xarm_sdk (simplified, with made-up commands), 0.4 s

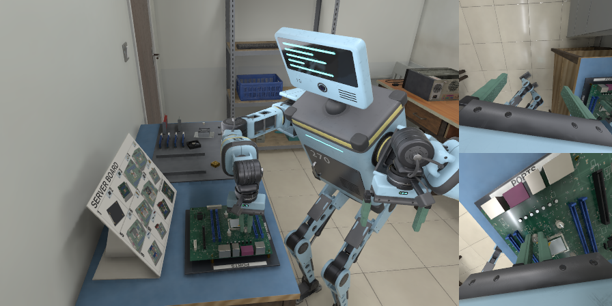R 561 43 60, 0 0 -100, 72 -69 0, 12. L 380 379 225, -1 0 -100, 71 -71 -1, 110. Base. Camera 1043 647 751, -50 -72 -48, -82 58 -1
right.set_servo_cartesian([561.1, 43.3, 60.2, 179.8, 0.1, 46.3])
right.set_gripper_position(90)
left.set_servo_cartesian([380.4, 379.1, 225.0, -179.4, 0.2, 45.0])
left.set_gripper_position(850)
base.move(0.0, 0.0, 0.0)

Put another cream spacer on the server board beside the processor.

right.set_servo_cartesian([561.2, 43.4, 50.4, 179.9, 0.1, 46.3])
right.set_gripper_position(2)
base.move(0.0, 0.1, 0.0)
